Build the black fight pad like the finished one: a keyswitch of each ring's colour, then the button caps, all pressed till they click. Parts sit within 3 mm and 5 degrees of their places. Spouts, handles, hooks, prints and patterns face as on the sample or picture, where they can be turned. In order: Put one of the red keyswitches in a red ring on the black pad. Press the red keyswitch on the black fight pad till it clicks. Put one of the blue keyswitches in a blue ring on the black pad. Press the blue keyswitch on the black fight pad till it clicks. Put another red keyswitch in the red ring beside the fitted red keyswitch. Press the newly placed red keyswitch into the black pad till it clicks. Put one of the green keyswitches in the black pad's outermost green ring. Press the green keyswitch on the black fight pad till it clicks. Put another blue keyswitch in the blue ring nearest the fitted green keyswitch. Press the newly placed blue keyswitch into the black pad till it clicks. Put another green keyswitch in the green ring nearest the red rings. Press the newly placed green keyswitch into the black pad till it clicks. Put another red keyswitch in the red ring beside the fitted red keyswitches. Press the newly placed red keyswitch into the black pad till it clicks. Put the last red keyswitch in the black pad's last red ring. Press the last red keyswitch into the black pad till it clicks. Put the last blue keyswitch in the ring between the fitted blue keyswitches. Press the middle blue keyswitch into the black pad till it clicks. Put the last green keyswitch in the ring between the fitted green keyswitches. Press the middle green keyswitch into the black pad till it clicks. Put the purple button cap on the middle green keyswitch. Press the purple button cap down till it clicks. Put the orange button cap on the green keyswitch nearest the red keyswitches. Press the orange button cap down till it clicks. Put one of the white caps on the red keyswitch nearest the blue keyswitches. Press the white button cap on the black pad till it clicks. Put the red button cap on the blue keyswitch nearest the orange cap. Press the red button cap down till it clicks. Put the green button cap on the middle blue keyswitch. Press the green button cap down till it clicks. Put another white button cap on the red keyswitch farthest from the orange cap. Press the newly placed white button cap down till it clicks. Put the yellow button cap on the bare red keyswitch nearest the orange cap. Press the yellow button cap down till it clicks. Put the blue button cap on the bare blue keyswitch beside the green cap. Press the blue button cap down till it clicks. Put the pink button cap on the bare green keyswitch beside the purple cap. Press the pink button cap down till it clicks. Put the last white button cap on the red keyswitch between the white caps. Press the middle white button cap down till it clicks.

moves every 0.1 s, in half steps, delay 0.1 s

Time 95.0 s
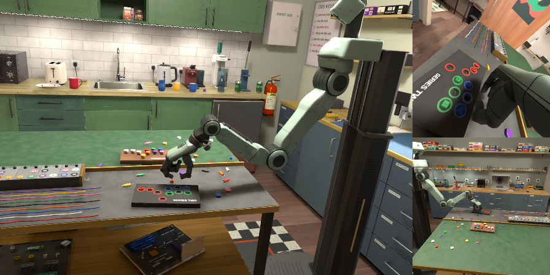C519 R483649548501600500400501496012t522534629i523579630m508552589r487549580e586633576

R549502596500504500500
R549502596501504498500
R546504593501504498500
R546504593501504498500
R547504595500504497500
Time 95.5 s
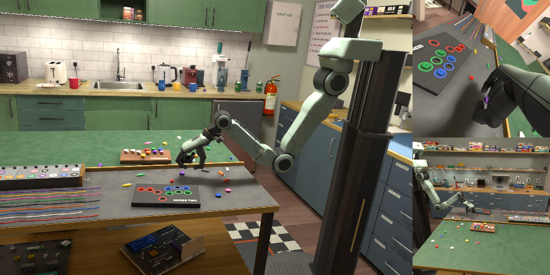C519 R496649574500600500400500500012t522534629i523579630m508552589r487549580e598640587

R547502595501504498500
R546502593500504500500
R546504593500504500500
R546504593501504498500
R544502592501504498500
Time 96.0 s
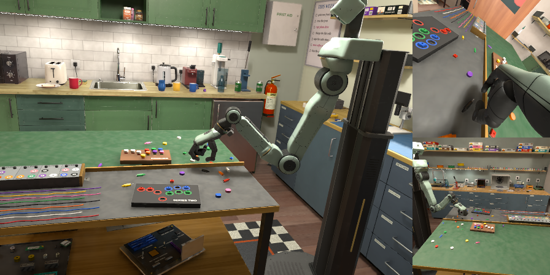C519 R509649599500600499400500504012t522534629i523578630m508552589r487549580e608644595

R541504587
R534516570501502498500
R525526551501504498500
R515532529
R506530511
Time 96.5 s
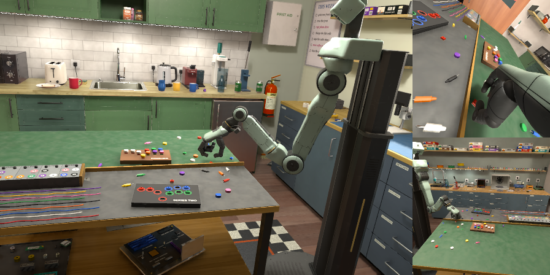C519 R517654616500600499400500506012t522534629i523579630m508552589r487549580e616645598

R502522501
R500512500
R500508500
hold
hold
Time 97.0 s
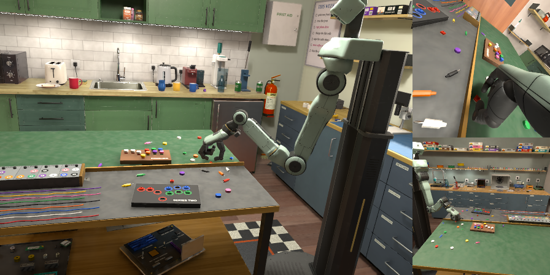C519 R517657617500600500400500506012t522534629i523579630m508552589r487549580e617646598

hold
R498516499
R500530500i500498500
R500530500t500503499i500495500
R500520500
R500512500t500503500i500495500
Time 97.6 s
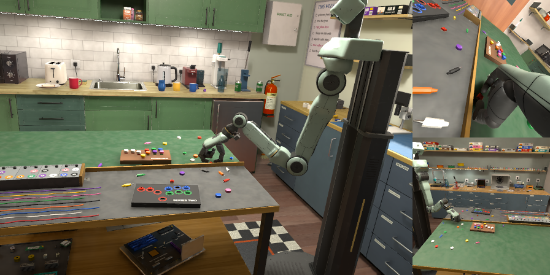C519 R517661616500600500400500506009t522536629i524575631m508552589r487549580e620646597

R500508500t500503500i501495500
Ri500495500
Rt500498500i500500501
Rt500500499i500499499m500500499r500500499
Rt501503498i501498498m500500496r500500496
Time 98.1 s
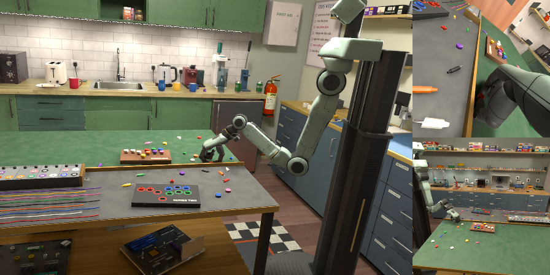C519 R517662616500600500400500506005t522537629i524571630m508552589r487549580e620646597

hold
Rt501504499i501497500m500500496r500500496
R500502500i500497500m500500496r500500497
R500494500m500500496r500500497
R500486500t500504499i500496499m500500496r500501497
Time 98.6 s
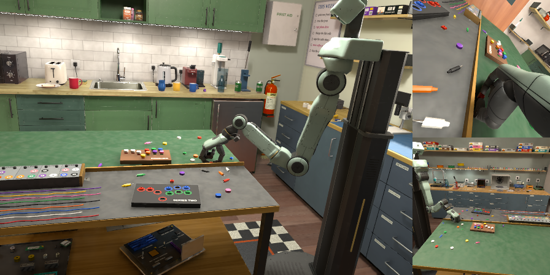C519 R517662616500600500400500506003t522539628i525570630m508552583r487549574e620646597

R500474500m500500496r500501497
R498466496m500500496r500501497
R487458475
R471456451501496498500i501496498m500501498r500501497
R457474431500494497500
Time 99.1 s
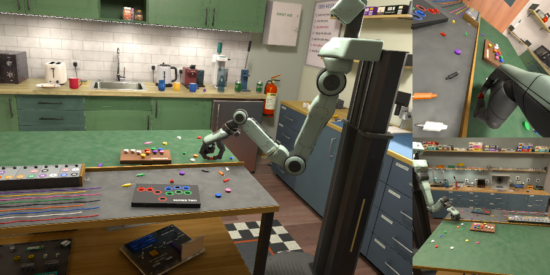C519 R515653613500600500400500506003t522539628i524570630m508552577r487550570e613645597

R449494416500494497500
R447502411500494497500
R449500410498494499500
R449502410498494499500
R447502411498494499500
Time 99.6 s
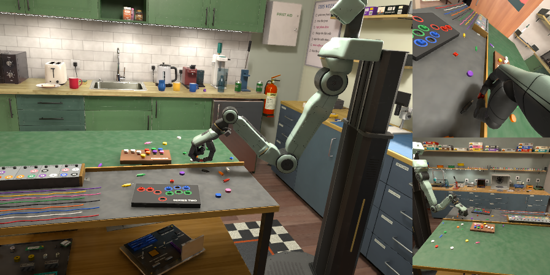C519 R502650590503600500400503500004t522539628i525569630m508553576r487551568e600641592

R446502410498494499500
R447502411498494499500
R447502411500494500500
R447500411500494500500t502505499m500501499r500501500
R447500411498492499500
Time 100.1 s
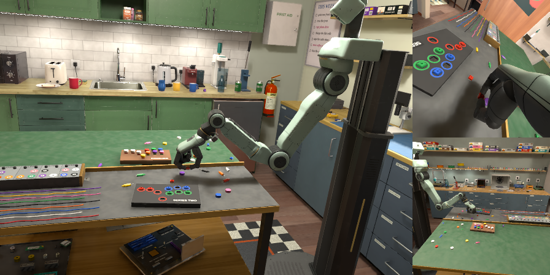C519 R487650565506600501400506495004t522539628i525569630m508553576r487551568e586634582

R447502411498492499500
R447502411498494499500
R449502413500494500500
R449502416500494500500
R452502418498496499500
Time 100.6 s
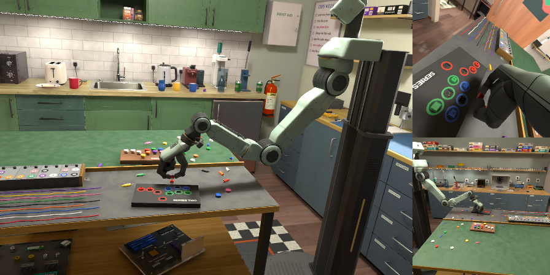C519 R473650541509600502401509488004t523539629i525569630m508554575r487552568e573622570

R457502431498496499500
R464502444499496502500
R478510465
R489518482499498502500
R494518495
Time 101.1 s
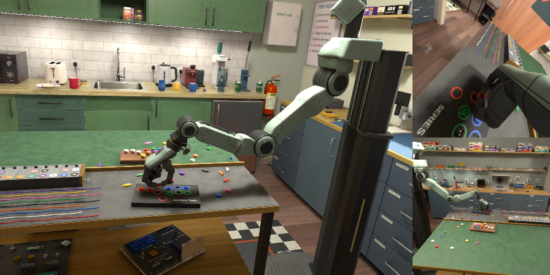C519 R464652525510599502402510485004t523539629i525569630m508554575r487552568e565613563

R497512500
R500510503
R499508502
hold
R500504500
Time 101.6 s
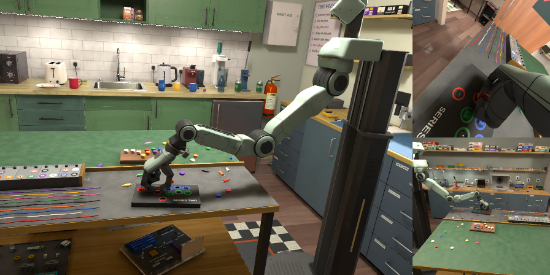C519 R463654525509600501402510484004t523539629i525569630m508554575r487552568e565613564

hold
hold
hold
R499506502500498500500
R497510503
R499510502500498500500
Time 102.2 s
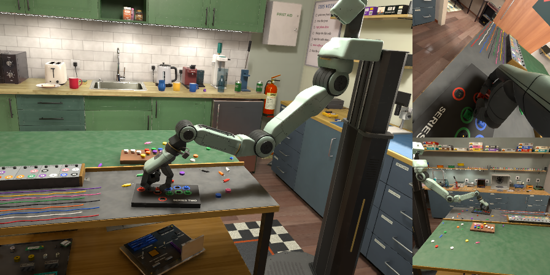C519 R463655525509600501402509484004t523539629i525569630m508554575r487552568e566613564

R502510501t501504498i500497499
R502508501t500501500i500499500
R500506500t500499500i500501500
R500504500
R500502500t500499500i500501500
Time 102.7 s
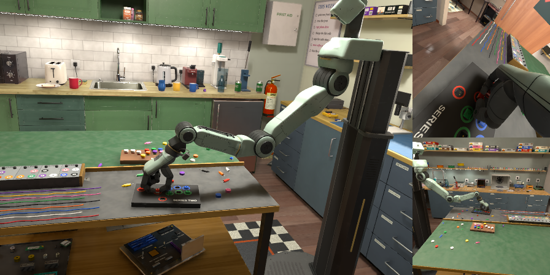C519 R463656525509600501402509483006t522538629i525570630m508554575r487552568e566613564

Ri500502500
R500498500t500497500i499504500
R500488500499500504500t500495500i499508500m500499504r500499503
R500480500499500507500t500497499m500498508r500499506
R503486500500500506500t500500499m500498509r500499506
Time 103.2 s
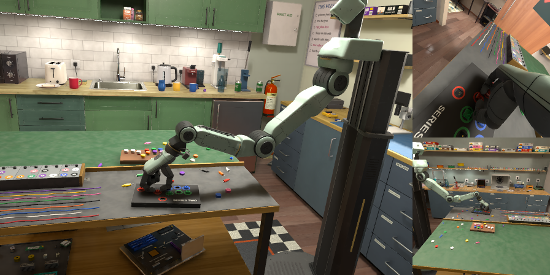C519 R463654525507600501402507483012t522533629i524577630m508553578r487551569e567615564

R500496500m500499508r500499507
Rt500501500m499500506r500499506
Ri500499500r500498505
R497502500m500501502
R484500494499500504500
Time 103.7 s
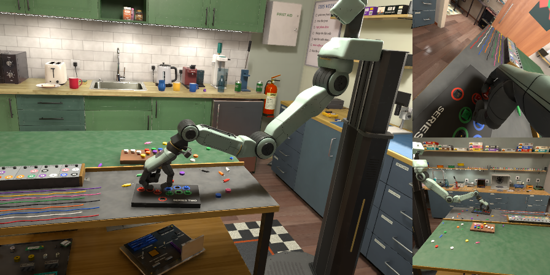C519 R463653525506600501402506483012t522534629i524578630m508552589r487548579e567615564

R470500489498500509500
R477506490
R493516496
R500526500
R503534503
